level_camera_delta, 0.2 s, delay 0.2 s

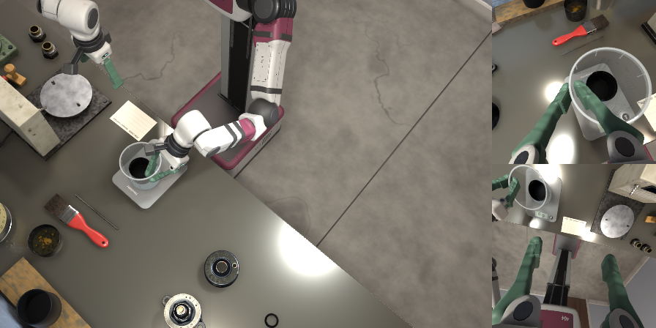R -304 1072 683, 0 100 0, -76 0 65, 100. L -189 1282 485, -56 75 -35, -63 -10 77, 3. Camera 2321, 5 92 38, 100 -5 0

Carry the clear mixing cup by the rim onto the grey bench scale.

R500500500 L500519502500500500501
